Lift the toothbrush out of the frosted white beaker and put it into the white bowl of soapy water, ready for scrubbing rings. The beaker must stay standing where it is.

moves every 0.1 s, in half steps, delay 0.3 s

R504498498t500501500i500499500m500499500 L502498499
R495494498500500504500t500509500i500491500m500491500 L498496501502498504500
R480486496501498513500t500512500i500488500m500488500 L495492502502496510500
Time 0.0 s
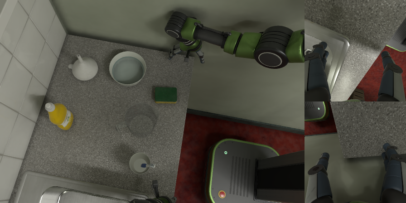C571 R546753383500600500402500519126t500425646i512574647m488574647e602669347 L510753232491599507599508511126t500575645i512426647m488426647e581675215

R465476492500498524500t500511500i500489500m500489500 L491488504504494514500
R454466486501496535500t500510499i500490499m500490499 L492486506506492517500
R451460479502496543500t500511500i500489500m500489500 L490484507505492520500
R449456470500498548500t500511500i500489500m500489500 L492486506505492520500
R455452459499498551500t500512500i500488500m500488500 L494486505505494520500
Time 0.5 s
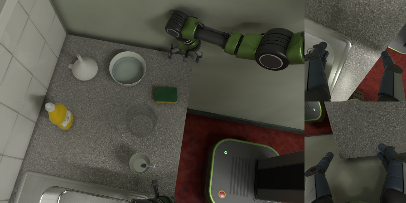C571 R543751383495600500402495518109t500436646i512562647m488562647e603670346 L509753232487599508599511513126t500575645i512426647m488426647e583676215

R462450449495500553500t500511500i500489500m500489500 L495486504505494520500
R472450434493502552500t500511500i500489500m500489500 L499484503505494520500
R483450420486506551500t500511500i500488500m500488500 L502484504505494520500
R496452399480506547500t500512500i500488500m500488500 L505482502505494520500
R510454381470508540500t500512500i500488500m500488500 L511480499505496520500
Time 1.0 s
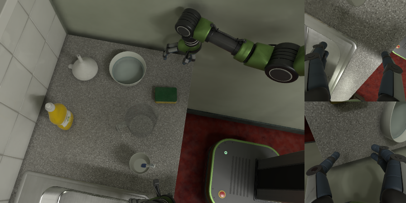C571 R532742376460592499410461517074t500454646i512545647m488545647e614680340 L506750234473596510595525519126t500575645i512426647m488426647e589681214

R518462366464506532500t500504499i500497499m500497499 L519478498503496521500
R526470359458506524500t500512497i500490498m500490498 L528474494501498522500
R526480354455504518500t500503499i500497499m500497499 L540472491500502520500
R523486353455504516500t500511498i500491499m500491499 L547470487499504518500
R518490351453502517500t500499501i500500501m500500501 L552472485499504516500
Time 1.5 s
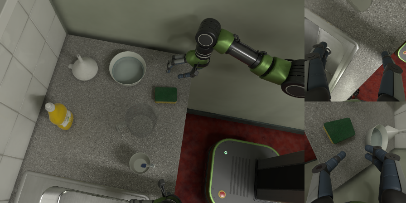C571 R531733356437577490424442528046t500468646i512531647m488531647e630689330 L507746234461591511591536522126t500575645i512426647m488426647e599686213

R513494349453502517500t500505500i500497500m500497500 L554472484497504517500
R506496350451504518500t500496502i500502501m500502501 L554472484497504517500
R503498352451504518500t500497501 L555472486498506519500
R498500356449504519500 L557472485498506519500
R492502361449502519500 L557474485497504517500
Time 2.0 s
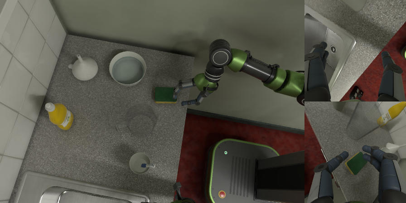C571 R534730326428563470432445548033t500475644i512525646m488525646e643693322 L515741232450586512586547521126t500575645i512426647m488426647e614691211

R484500369450500521500i500501500m500501500 L552476485496504515500
R475500377451500522500 L545478488498504514500
R463500389453500522500 L533482491
R452498399454498523500
R441498410454498525500
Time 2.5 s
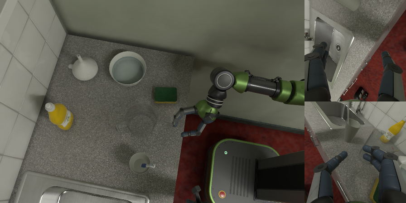C571 R533729295420537453440458568037t500472645i512526647m488526647e651694318 L527735229440579512579559516126t500575645i512426647m488426647e630694209

R435498420456498524500
R433500434462498522500
R438498445467498519500
R448498458474498516500
R460496470482498513500
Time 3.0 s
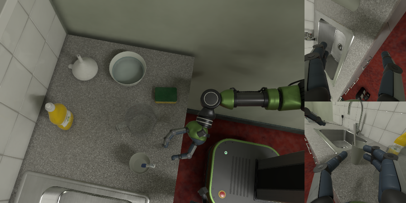C571 R522728275417508444445472579038t500472645i512527647m488527647e643693317 L530733228437577512578561515126t500575645i512426647m488426647e636694208

R474496481486500508500
R487496491494500505500
hold
hold
hold
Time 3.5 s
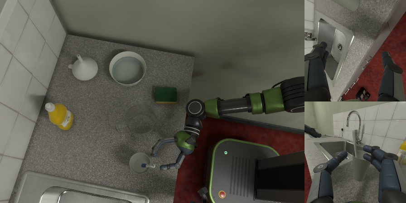C571 R513728268418491444446480582038t500472645i512527647m488527647e626689316 L530733228437577512578561515126t500575645i512426647m488426647e636694208

hold
hold
hold
R504498500
R504496500
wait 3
R488500492498500501500t500505500i500495500m500495500
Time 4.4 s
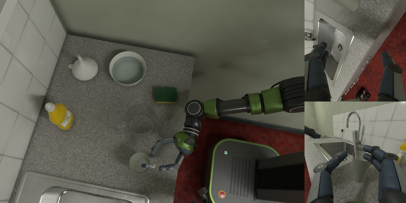C571 R512728267418490444446480582038t500472645i512527647m488527647e625688315 L530733228437577512578561515126t500575645i512426647m488426647e636694208

R474502486
R468500482t500505500i500495500m500495500
R473500484498498501500t500505500i500495500m500495500
R482498489t500505500i500495500m500495500
R490496492t500505500i500495500m500495500
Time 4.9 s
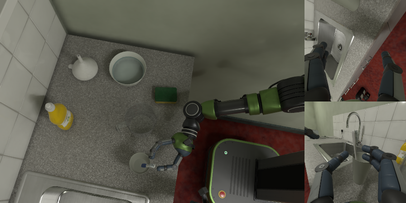C571 R511727267418489444446480582032t500475645i512524647m488524647e622687315 L530733228437577512578561515126t500575645i512426647m488426647e636694208

R496498495500500500500t500505500i500495500m500495500
R499496498t500505500i500495500m500495500
Rt500505500i500495500m500495500
Rt500505500i500495500m500495500
Rt500505500i500495500m500495500
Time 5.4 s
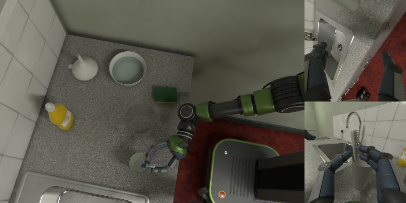C571 R506728264418489443446480582018t500482645i512517647m488517647e615684314 L530733228437577512578561515126t500575645i512426647m488426647e636694208

Rt500505500i500495500m500495500
Rt500505500i500495500m500495500
Rt500499500i500495500m500500499
Rt500504498i500498499m500497499
Rt500509495i500495497m500494497
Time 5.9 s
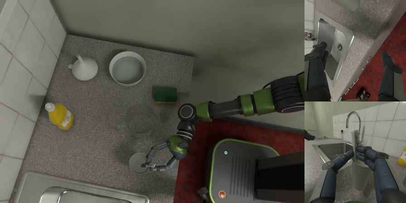C571 R506728264418489443446480582005t500489646i512511647m488511647e615684314 L530733228437577512578561515126t500575645i512426647m488426647e636694208

Rt500514493i500493496m500490496
Rt500514494i500491496m500490496
Rt500512495
hold
R503496501
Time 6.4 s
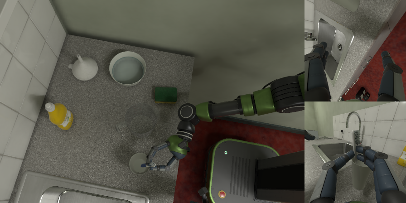C571 R506728264418489443446480582001t500491645i512508646m488510646e615684314 L530733228437577512578561515126t500575645i512426647m488426647e636694208

R504480500
R504462500
R503436501
R503416501
R503402501
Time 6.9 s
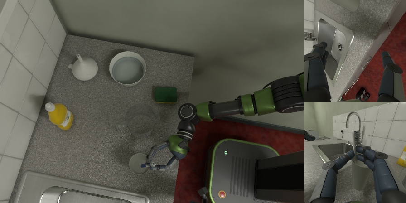C571 R506726264418489443446480582001t500491645i512508646m488510646e616684314 L530733228437577512578561515126t500575645i512426647m488426647e636694208

R504396500
R504400500
R502410499
R502428499
R502444499
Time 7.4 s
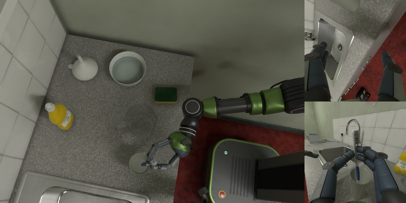C571 R506712264418489443446480582001t500491645i512508646m488510646e625688315 L530733228437577512578561515126t500575645i512426647m488426647e636694208

R503464501501500502500
hold
hold
hold
hold
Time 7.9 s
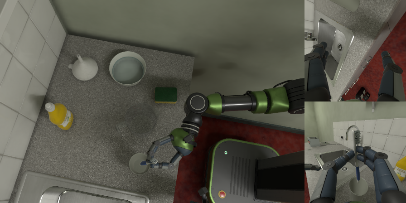C571 R506698264418489443446480582001t500491645i512508646m488510646e628689315 L530733228437577512578561515126t500575645i512426647m488426647e636694208

R492492506508498503500
R479484512515494504500
R463474519527490505500
R451468527534488507500
R443464535541486508500
R439464541545484508500
